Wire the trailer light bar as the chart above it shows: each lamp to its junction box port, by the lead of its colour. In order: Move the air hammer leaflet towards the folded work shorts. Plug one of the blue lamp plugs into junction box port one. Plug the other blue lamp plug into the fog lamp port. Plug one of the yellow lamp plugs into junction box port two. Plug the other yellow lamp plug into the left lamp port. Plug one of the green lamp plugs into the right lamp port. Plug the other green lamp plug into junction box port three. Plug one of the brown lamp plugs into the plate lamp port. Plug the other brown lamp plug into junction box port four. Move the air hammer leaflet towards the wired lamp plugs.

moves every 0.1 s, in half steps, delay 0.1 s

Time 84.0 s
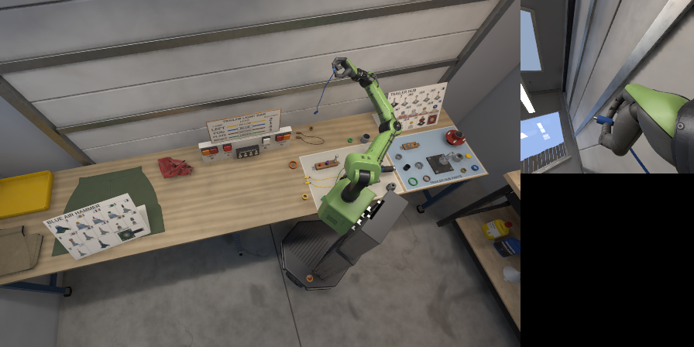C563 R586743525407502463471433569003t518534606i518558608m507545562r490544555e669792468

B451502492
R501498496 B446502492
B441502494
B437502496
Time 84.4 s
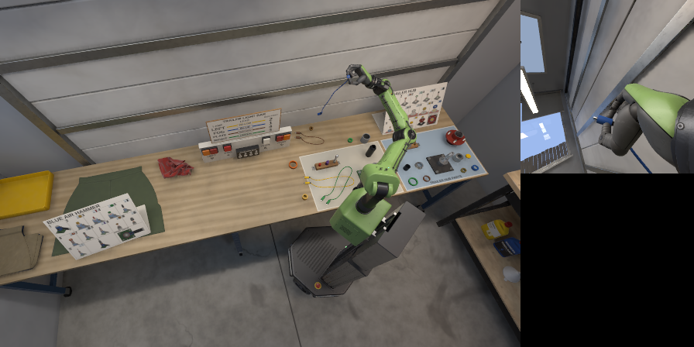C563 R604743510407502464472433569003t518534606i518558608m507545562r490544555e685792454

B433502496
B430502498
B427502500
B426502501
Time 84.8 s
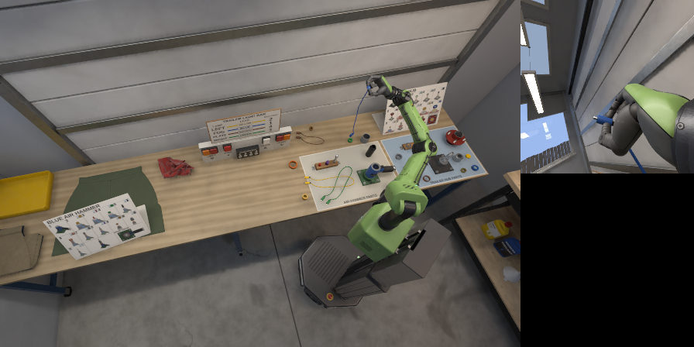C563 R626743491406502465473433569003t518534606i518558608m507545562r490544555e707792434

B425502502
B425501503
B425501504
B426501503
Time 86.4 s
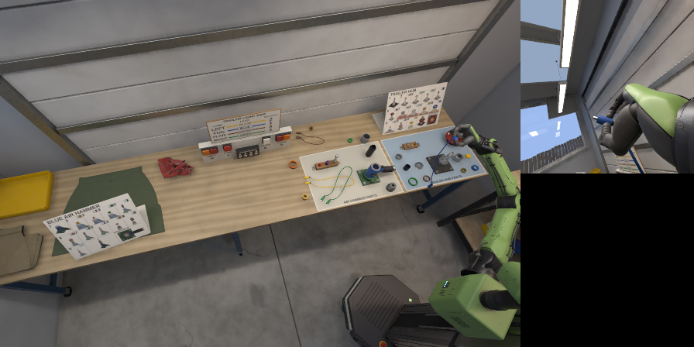C563 R703743419406502465473433569003t518534606i518558608m507545562r490544555e783792362

Rt500506497i502491495r500499501 B487500501
hold
B502500501
B509500503
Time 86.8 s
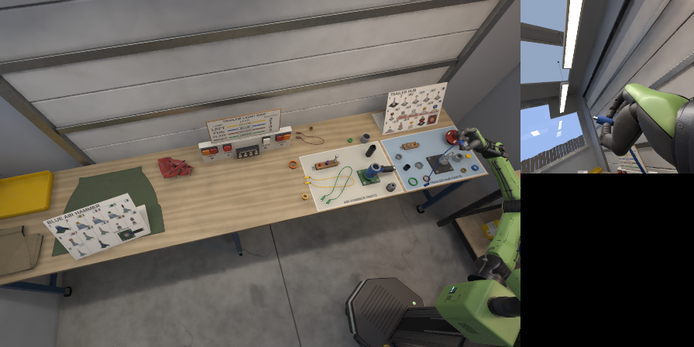C563 R707743414407502464472433569003t518534606i519558608m507545562r490543556e787792358

B516500507
B523500511
B530500515
B536501519
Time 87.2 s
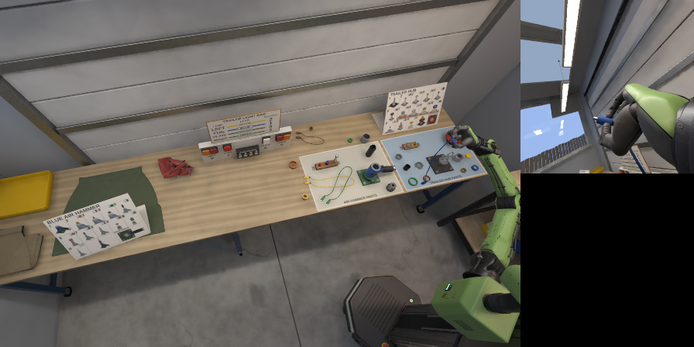C563 R698743418408502462470433568003t518534606i519558608m507545562r490543556e780792364

B543501524
B549501528
B554501531
R496500498 B559502536
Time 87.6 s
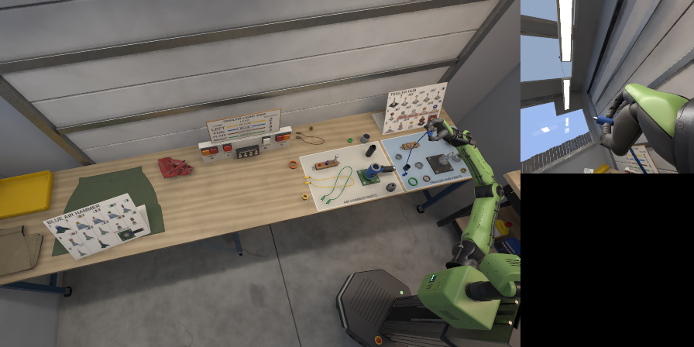C563 R677743426410502457466433566003t518534606i519558608m507545562r490543556e758792380

B563502539
B567502541
B569503542
R498500498 B572503545
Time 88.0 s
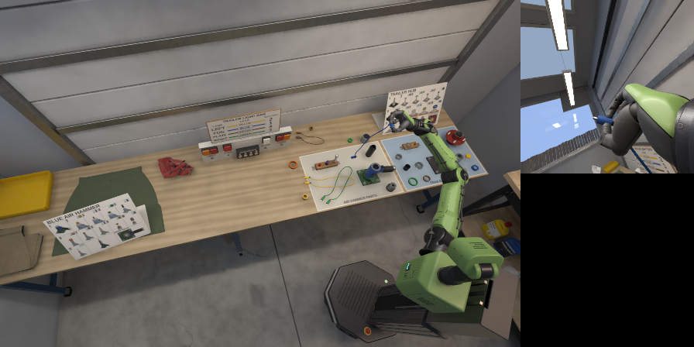C563 R633743438416502446458433562003t518534606i519558608m507545562r490543556e723792400

B574503545
B575503544
B575503545
B574503545
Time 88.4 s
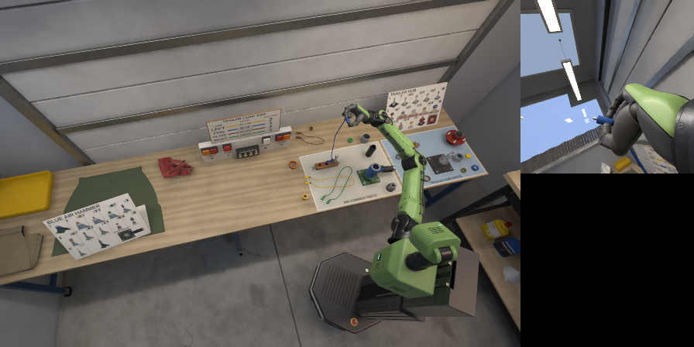C563 R584743445424502435451433556003t518534606i519557608m507545562r490543556e679792419

B572503545
B571503543
B568503541
B565503539
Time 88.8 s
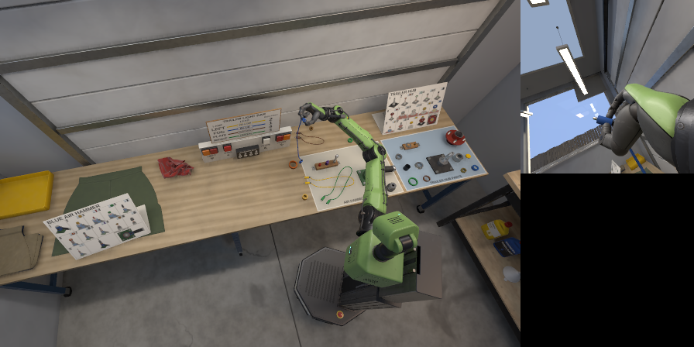C563 R535743445433502426444433549003t518534606i519557608m507545562r490543556e633792431

B560503536
B556502532
B551502529
B545502527
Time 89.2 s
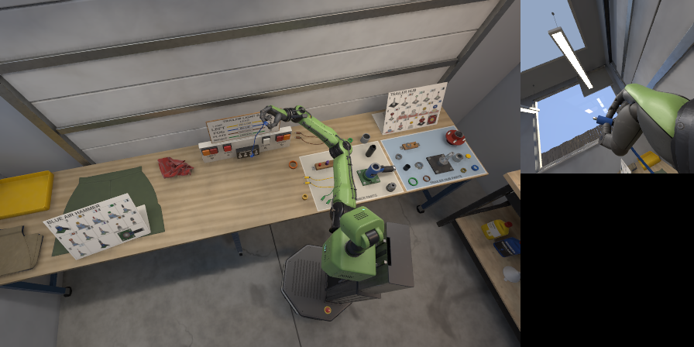C563 R494743440442502419439433542003t518534606i519557608m507545562r490543556e593792437

R503498499 B538501523
B532501518
R508496502 B526501514
B519501510
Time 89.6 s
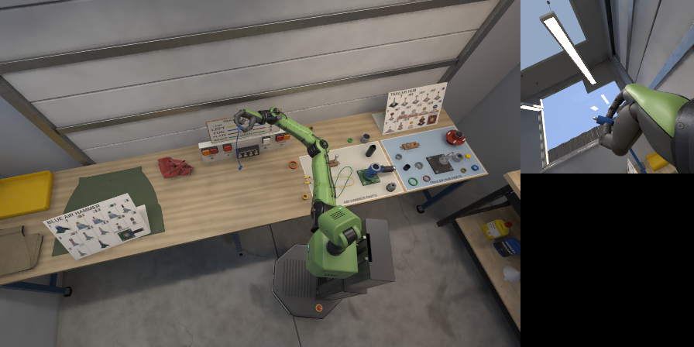C563 R468743434448502415436433538003t518534606i519557608m507545562r490543556e567792439

B511501505
hold
hold
hold
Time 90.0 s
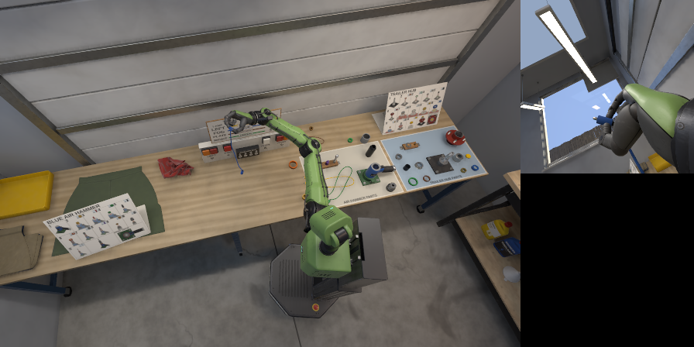C563 R460743433449502414435433537003t518534606i519557608m507545562r490543556e559792439

hold
hold
hold
hold
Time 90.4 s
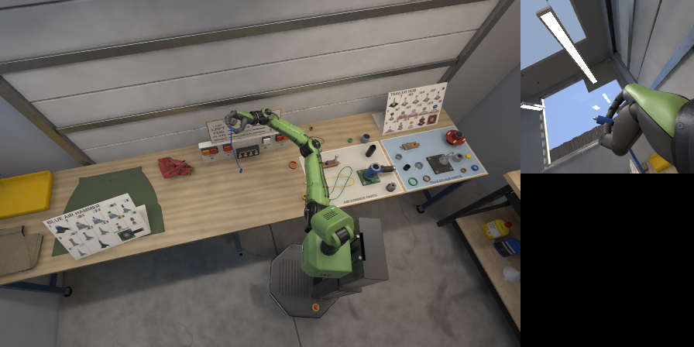C563 R461743433449502414435433537003t518534606i519557608m507545562r490543556e559792439

hold
hold
B500500500
R497500501
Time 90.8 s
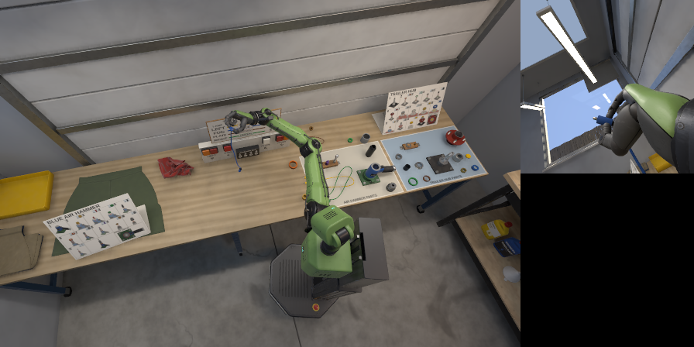C563 R461743432450502414435433537003t518534606i519557608m507545562r490543556e559792439

R488500509489506503500
R473502519478512506500
R458508530470516509500
R448510535464518507500
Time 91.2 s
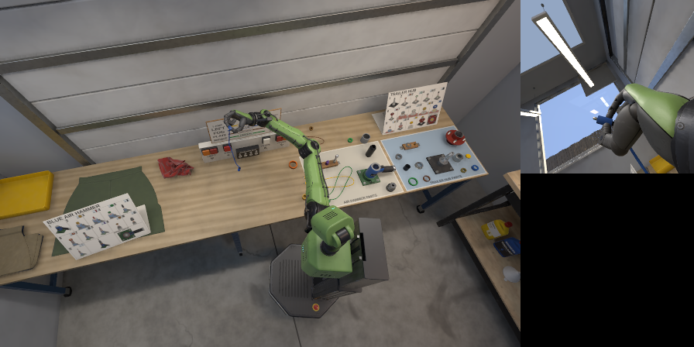C563 R459743434447497415437434542003t518534606i519557608m507545562r490543556e557796439

R443514537457522508500
R439520537453522506500t501508496i501491495m500500501
R436524533450522504500t502510495i502489494
R434530528449522501500t502512493i503487492
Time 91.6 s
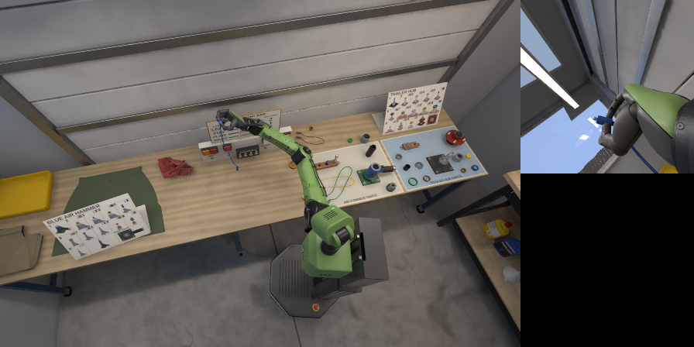C563 R447745443436468430450449570003t518534606i519557608m507545562r490543556e548809437

R433534518448520499500t502514492i503486491
R432540511449516497500t502515491i503484490
R434544500449514493500t502517490i504483489
R432548490448512490500t501515491i503485490
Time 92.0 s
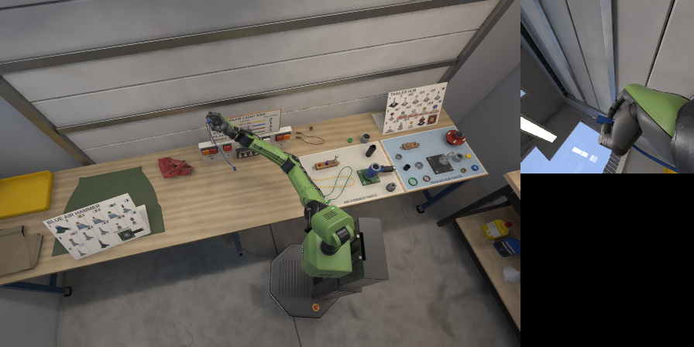C563 R432751449428447456460479589003t519534606i518557608m507545563r490543556e534822430

R433550477448508487500t501516491i503484490
R433552463450506484500i504483489
R435552448453502481500t501517490
R438550438454500479500
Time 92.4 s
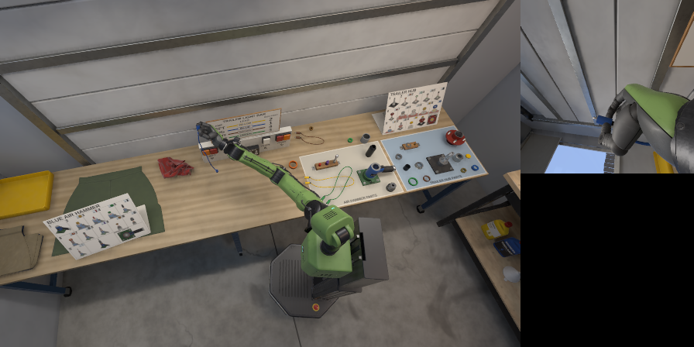C563 R418762446420442481466517592003t519534606i519557608m507545563r490543556e519831418

R443548425455496478500t501513493i503486492m500500499
R447544414458494477500
R455540404462492477500t501512493i503487492
R463534402465490476500t501513492i503486491
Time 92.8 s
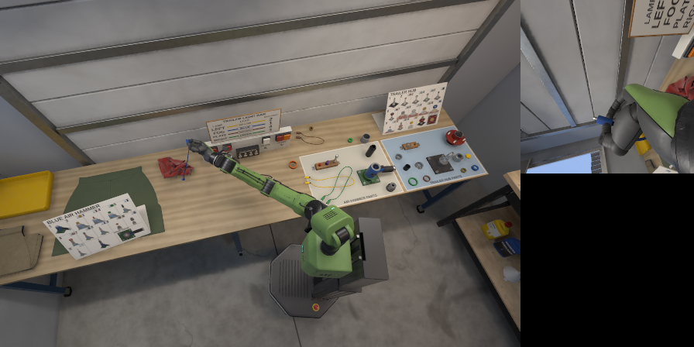C563 R405772432412452497469551581003t518534606i518557608m507545562r490543556e505835403

R472528407471490477500t502515491i504484490
R477522414477490480500t502517490i504483489
R483518424482490483500
R489512432485490485500
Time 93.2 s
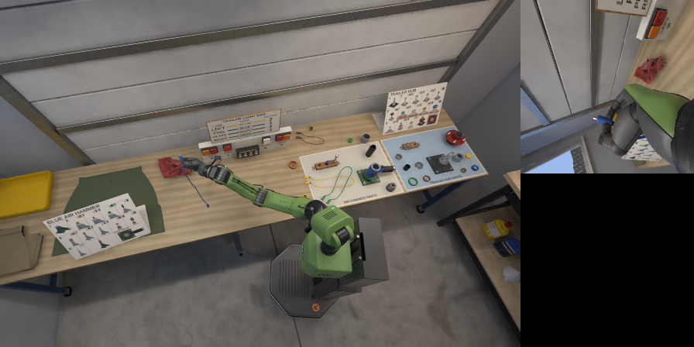C563 R399779413406466499474571565002t519534606i518557608m507545562r490543556e495835389

R494508444489492487500t501513493i503486492
R496504457491494491500t501509495i502489494r500501499
R497502476t501507496i502492495
R499502490498498499500
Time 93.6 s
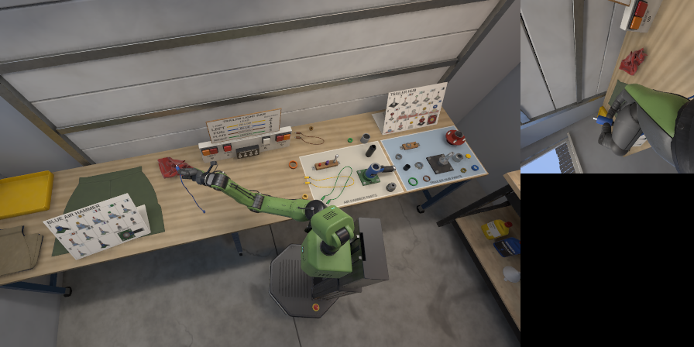C563 R397781401403474497477579557003t519534606i518557608m507545562r490543556e490834381

Rt500507496
hold
hold
hold
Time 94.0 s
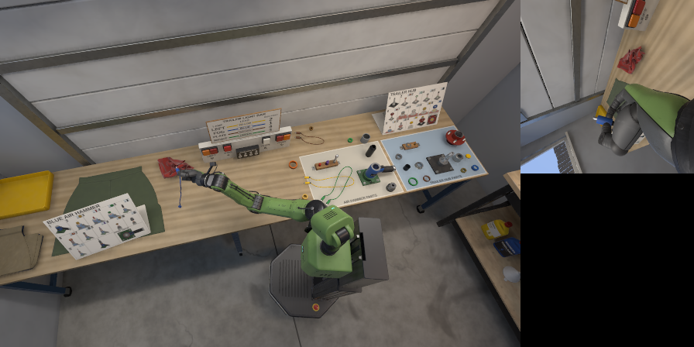C563 R397782400403475496477579556003t518534606i519558608m507545562r490544555e490834381

hold
hold
hold
hold
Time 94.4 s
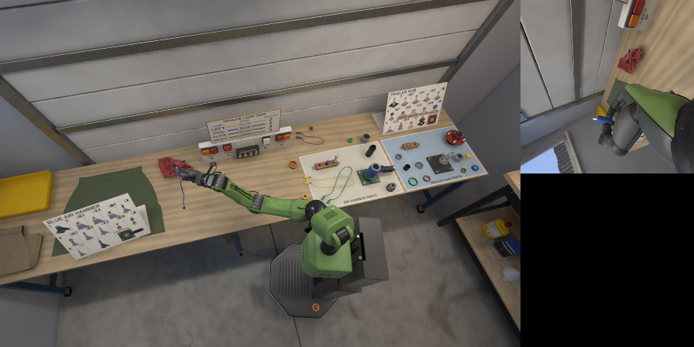C563 R397782400403475496477579556003t518534606i519558608m507545562r490544555e490834381

hold
R500502500
R506522501500500496500
R512546502501500494500
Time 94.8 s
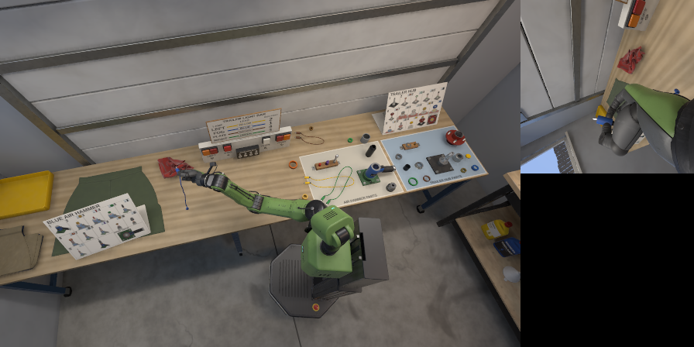C563 R397782400403475496477579556003t518534606i519558608m507545562r490544555e490834381

R518560505504502493500
R519558506504500493500
R514536503503500495500
hold
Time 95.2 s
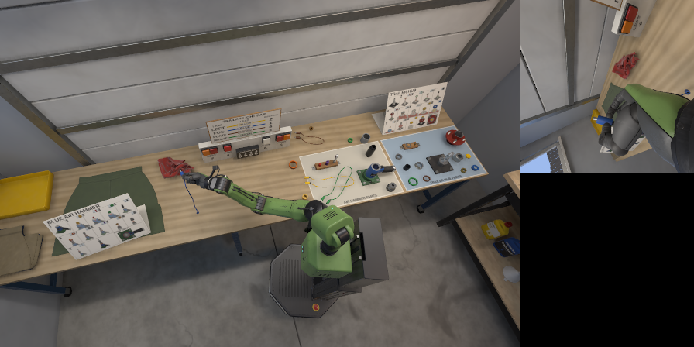C563 R400793401402480497481579558003t518534606i519558608m507545562r490544555e495841382

hold
hold
hold
R500500500
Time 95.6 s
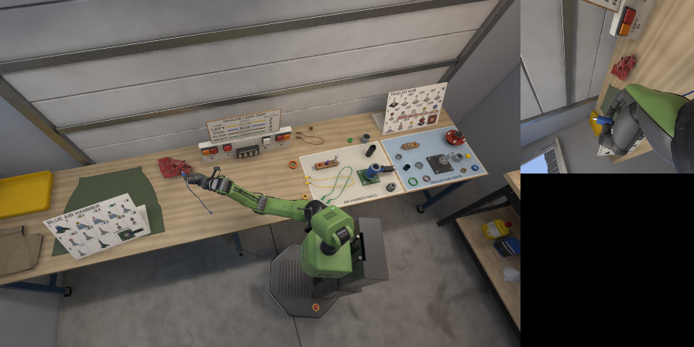C563 R401795401402481497482579559003t518534606i519558608m507545562r490544555e496842382

hold
R499500497
hold
hold
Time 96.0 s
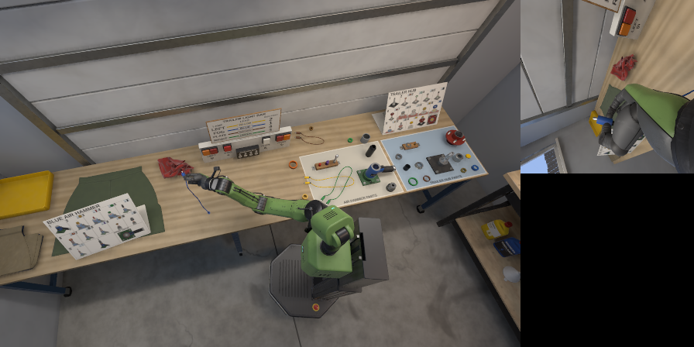C563 R401795401402481497482579559003t518534606i519558608m507545562r490544555e496842382

hold
R519516503504502497500
R536532509506502494500
R551530512507504492500
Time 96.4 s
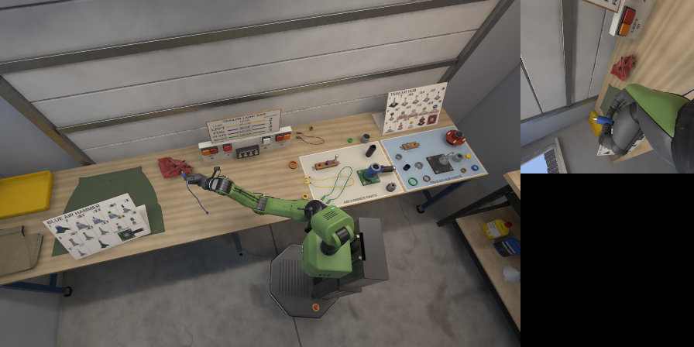C563 R402796401402481497483579559003t518534606i519558608m507545562r490544555e497843383

R557518513508506490500t502507496i501491496r500499501
R557512513508506490500t502508496m500500501
R557510513506508489500t502510495i501489494
R559508514507508488500t502512494i502487493
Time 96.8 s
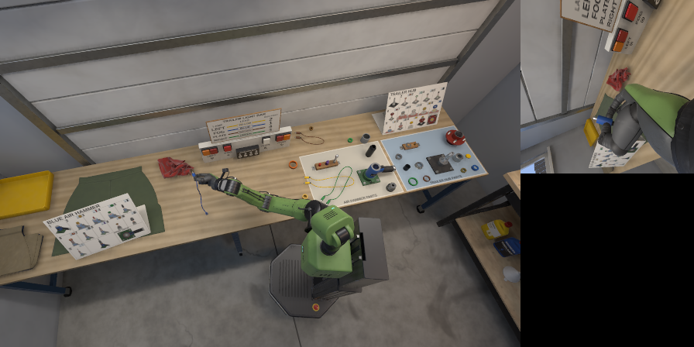C563 R413801403401488499490576564003t519534606i519558608m507545562r490543556e504848388

R559508512507508488500t502513493i503486492
R559510514507508488500t501515491i503485490
R557514513509508489500t502517490i504483489
R552524513510506490500
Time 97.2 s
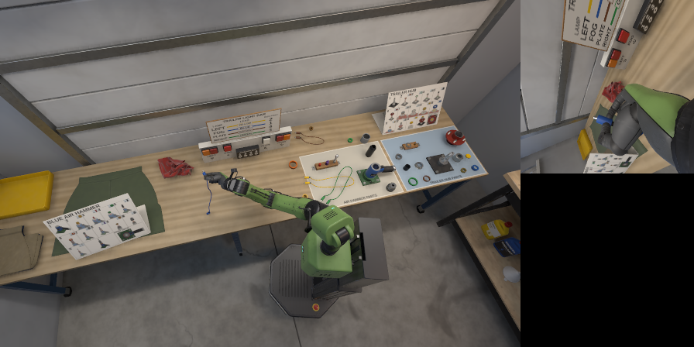C563 R424803406400495504499574567003t520534606i518557608m507545563r490543556e510850393

R550534514513504489500t501515491i503485490
R548546517515504485500t501513493i503486492m500500499
R546556523517504482500t500509496i502490495r500501499
R544566536517506477500t500507497i501492496
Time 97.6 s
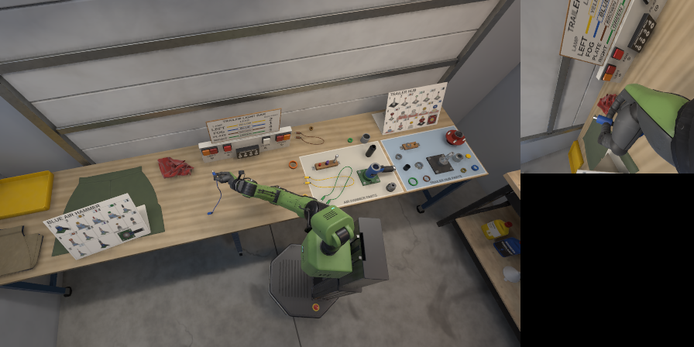C563 R436811409400504508509567574003t519534606i518557608m507545563r490543556e520853400

R541572546518508476500
R542576548515508472500
R540580547515508469500
R540582547511510467500
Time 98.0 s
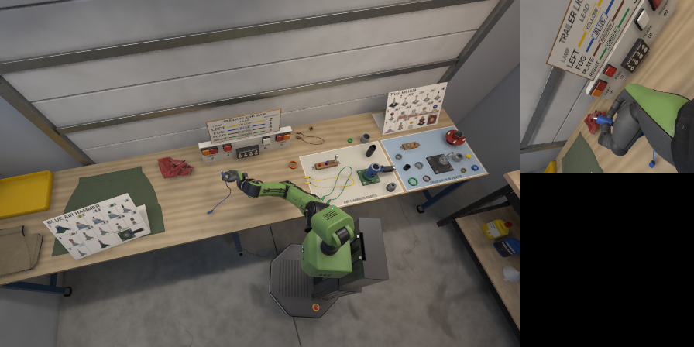C563 R446826418403520514523554581003t519534606i518557608m507545562r490544555e535853409

R537582548508510468500
R535582552505512471500
R534582555502514471500
R532580559498522471500
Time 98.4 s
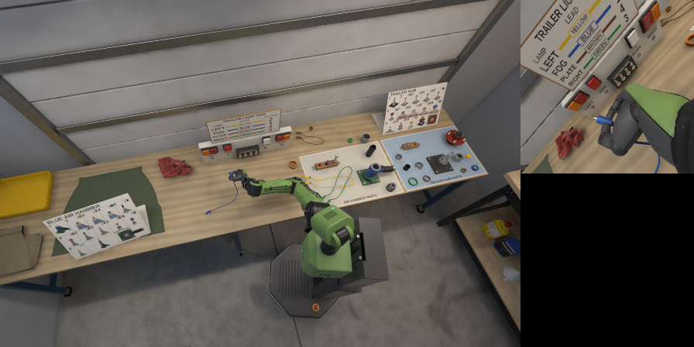C563 R453842428410538522538543582003t519533606i518557608m507545562r490544555e546852414

R526576560492528473500
R523570558485534473500t500508495i502491495m500500501r500499501
R521568557482540474500t500510494i502489494
R516566557480540475500t501512493i503488492
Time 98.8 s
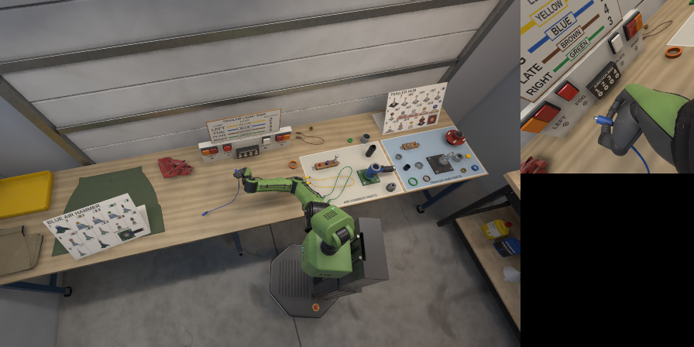C563 R460860441424555534559536573003t519533606i518557608m507545562r490544555e547853414

R514564558480538475500t501514492i503486491
R512558557480536478500t501515491i503485490
R510552551482532483500t502517490i504483489
R508542543484528487500
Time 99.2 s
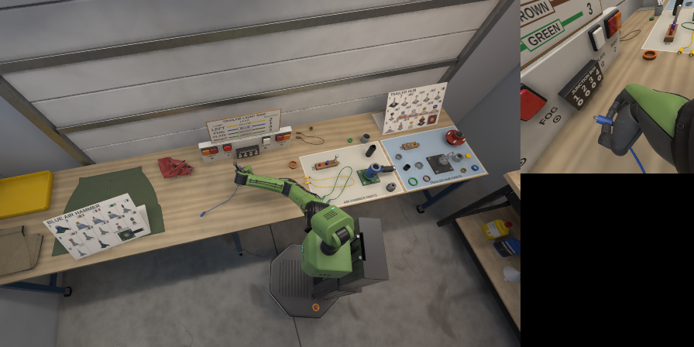C563 R464876455449575543584532544003t519534606i519557608m507545563r490543556e536852410

R504534534485524490500t501517490
R502528529486520492500
R500524525489514494500
R499518522494510499500t501515491i503485490
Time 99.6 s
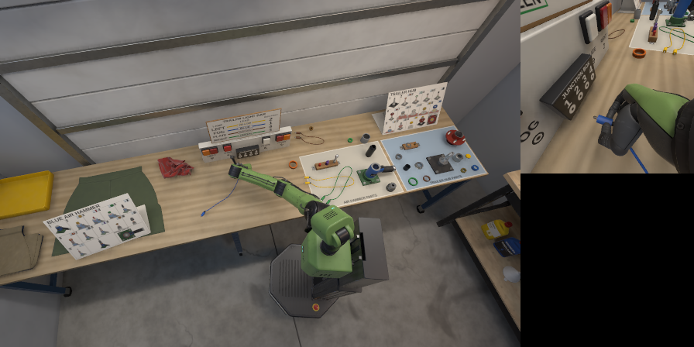C563 R466884463464583542593528524002t519534606i518557608m507545563r490543556e526848409

R499514518496506500500t501510494i503489493m500500499r500501499
R501508510t500507497i501492496
R501502503500502500500t500507496i499491495
hold
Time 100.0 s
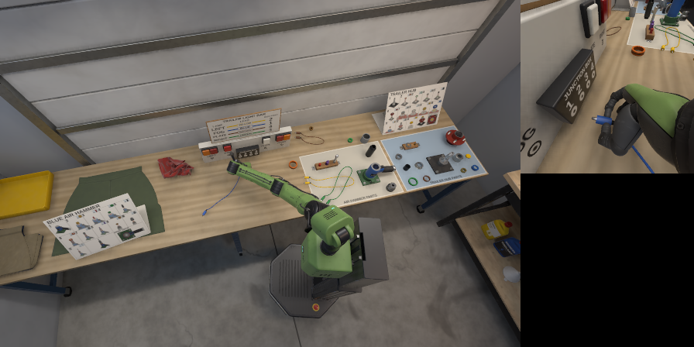C563 R465888466467585540594528518003t519534606i523558608m507545562r490544555e522846409

hold
hold
hold
R502498505501492498500
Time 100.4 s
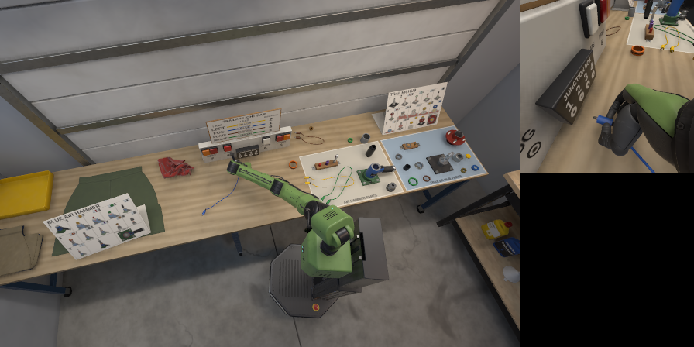C563 R466888466467585541594528518003t519534606i518558608m507545562r490544555e522846409

R501498514502488496500
R499498522501492498500
R496498528499496502500
R493500526
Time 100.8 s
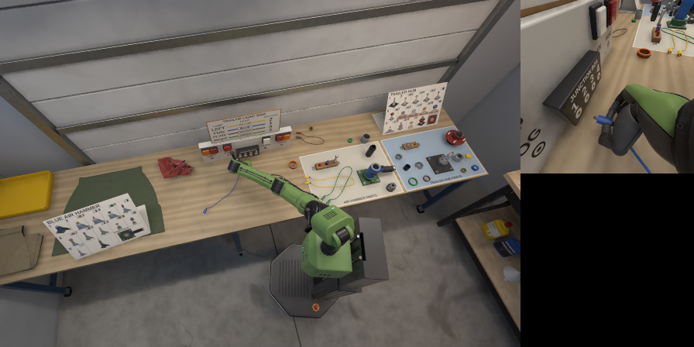C563 R466887470465585539593527523003t519534606i518558608m507545562r490544555e523845410

R495500522499500502500
R496498520501500503500
R497498519501500503500
R497500514
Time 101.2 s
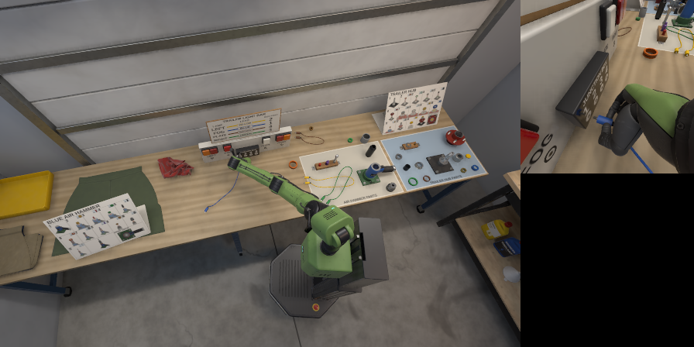C563 R464888475464585538593529524003t519534606i518558608m507545562r490544555e520842411

R496500511499500502500
R497500510
R498498508501500503500
R497498510
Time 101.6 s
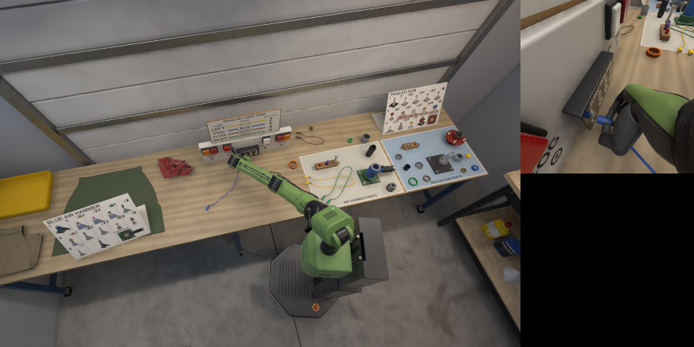C563 R464888477463585538592530524003t518534606i518558608m507545562r490544555e519840412

R496496511501500503500t501509495i502490494m500500501r500499501
R494496515t501510494i502488493
R493498517500500504500t502512494i503486492
R492496518t502513493i503484491
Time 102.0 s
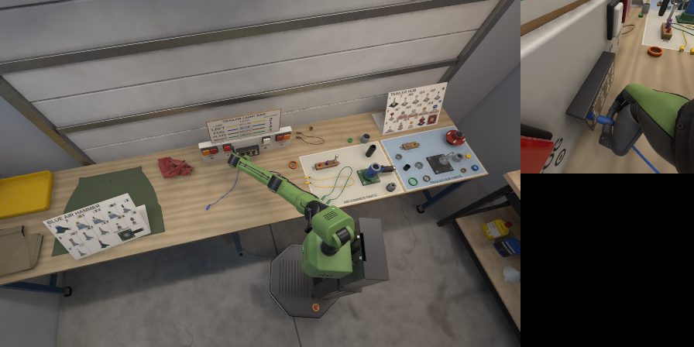C563 R463887478462584538592531524002t518534605i518558608m507545563r490543556e518839412

R494496519t503515492i504483489
Ri504482488
Rt504515492
R495496509501500503500
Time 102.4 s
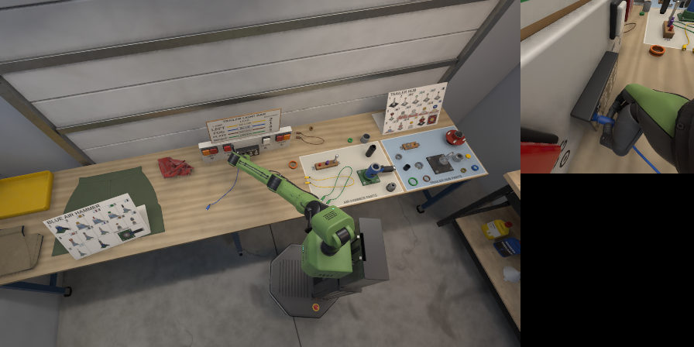C563 R463887480461584538592533523002t517535605i518558608m507545563r490543556e517838412

hold
hold
R496498511498498499500
R495500513496496500500
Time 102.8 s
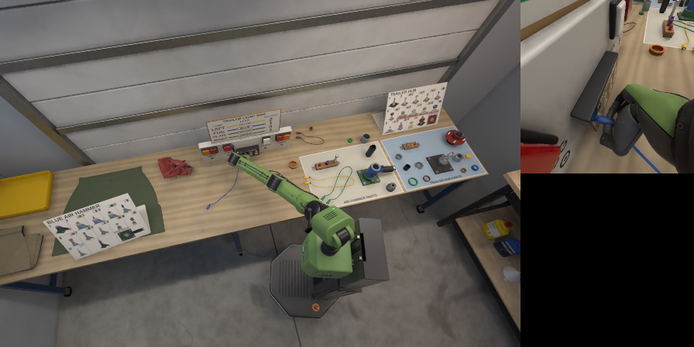C563 R463887480460584538592533523002t517535605i518558608m507545563r490543556e517838412

R494500515
R495500518t503516492
hold
R494498519
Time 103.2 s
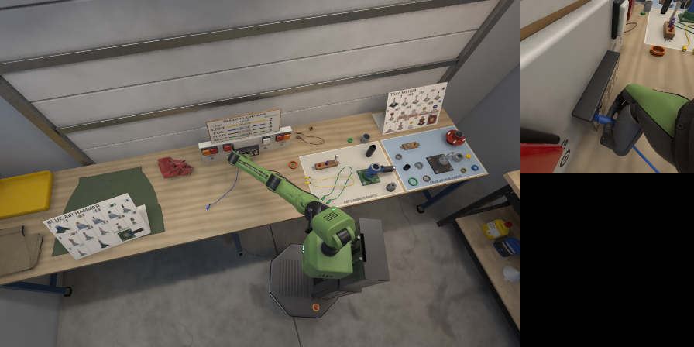C563 R463887480461585536592533523002t516535605i518559608m507545563r490543556e516837412

hold
hold
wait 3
R497502510
R498504504t504511495i503485492
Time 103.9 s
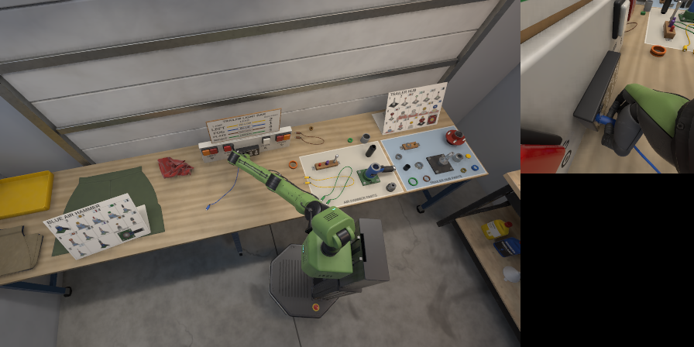C563 R462887480460585536592533523002t514535604i518559608m507545563r490543556e515836412

R499504502t501504499i501495498
R499504502498498499500t500499500i500501500
Rt499497501i499502500
Rt500496501i500503500
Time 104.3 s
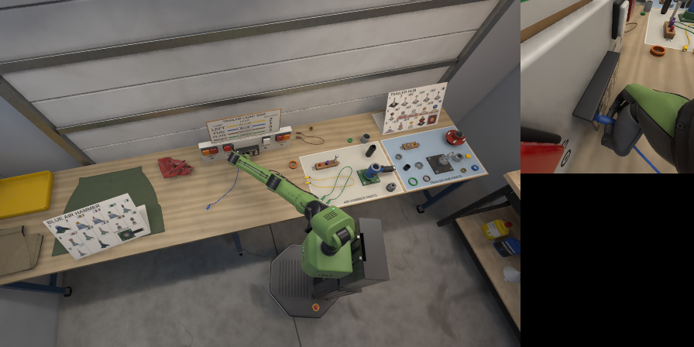C563 R462887480461585536592533523003t515535604i518560608m507545563r490543556e516837412

R501504503500500500500t500495500i500503500
Rt501491501i499509499m500499505r500498504
Rt502494501i499507499m500499506r500497506
Rm500500506r500497507
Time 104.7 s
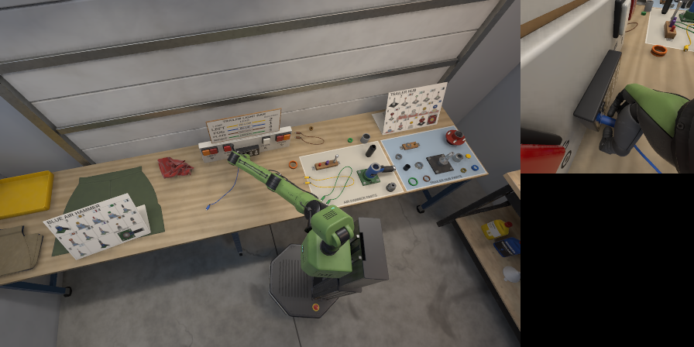C563 R462888480461585536592533523014t515527605i517567608m507544566r490542558e516837412

Ri500501500m500500506r500499506
R501498498t501500500m500499505
R506488494500500496500
R511480488501500494500m499500503
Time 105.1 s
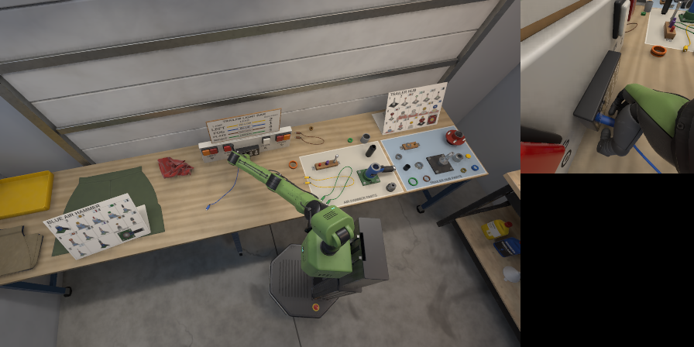C563 R463887480461585536592532523017t517525606i517569607m507543573r490540565e516837412

R515472481500500491500r500500501
R517470473500502491500m500500501
R515476469502498492500
R512484470504494493500
